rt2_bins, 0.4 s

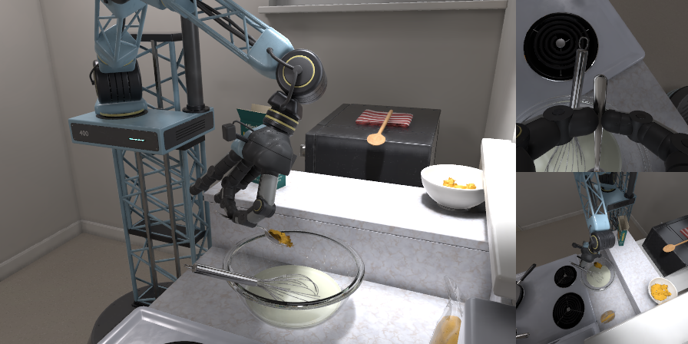R 505 634 65, 41 -32 -85, -57 -82 3, 2, tips 0 -16 158, 30 115 165, 0 9 160, -30 115 165. Camera 1116 969 416, -85 -40 -35, -41 91 -2

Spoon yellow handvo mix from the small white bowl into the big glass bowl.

0 111 145 128 98 81 147 255 128 128 128 128 128 128 128 128 128 128 128 128
